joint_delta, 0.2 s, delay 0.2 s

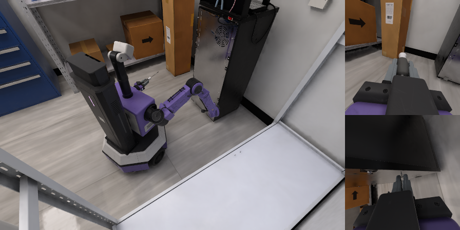R joints 123 16 -22 97 -78 59 77, 614 -391 241, 79 29 -54, -26 -63 -73, 7. L joints 29 84 105 132 -75 73 -82, 487 300 291, 100 0 0, 0 -100 -5, 29. Torso joints 96. Base. Camera -403 -727 1312, 51 41 -76, 60 -80 -3

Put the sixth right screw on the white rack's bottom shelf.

R513499498530508508476493 L500500500500499501500490
